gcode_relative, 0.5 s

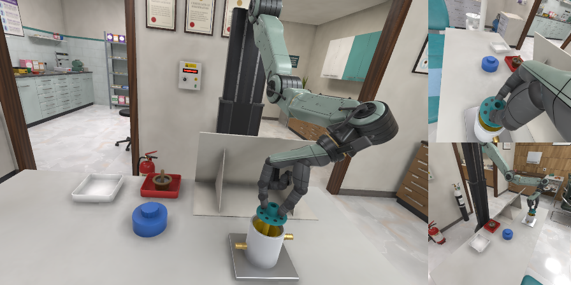R 693 -57 164, 27 -22 -94, -62 -79 1, 10, tips 20 35 148, 22 73 151, 8 54 76, -13 52 67. Base. Camera 1063 -243 445, -93 9 -35, 5 99 10

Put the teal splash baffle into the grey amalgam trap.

G91 G1 X-1.4 Y-2.0 Z-21.7 A0.0 B0.0 C0.0 S0.0
